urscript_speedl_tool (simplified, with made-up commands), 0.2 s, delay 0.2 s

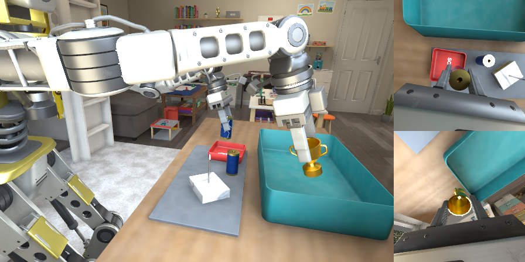R 217 176 416, 36 93 -1, 55 -20 81, 48. L 114 246 764, 32 94 -14, -39 0 -92, 37. Base. Camera 384, 1 33 94, 100 -2 0

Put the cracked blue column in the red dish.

right: speedl(in_tool([0.000, 0.000, 0.000, 0.00, 0.00, 0.00]), a=5)
right: rq_move(166)
left: speedl(in_tool([-0.022, -0.040, 0.055, 0.00, 0.00, 0.00]), a=5)
left: rq_move(193)
set_base([0.000, 0.000, 0.00])
